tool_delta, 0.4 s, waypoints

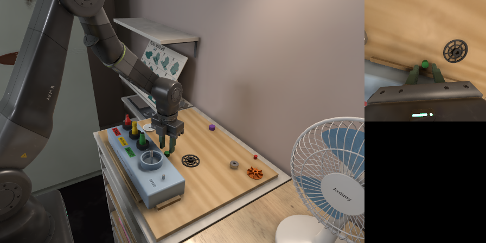R -30 529 682, 0 100 0, 82 0 -57, 34. Base. Camera 1464, 2 52 85, 100 -5 0

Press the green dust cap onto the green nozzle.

R500500523500500500500 B500500500
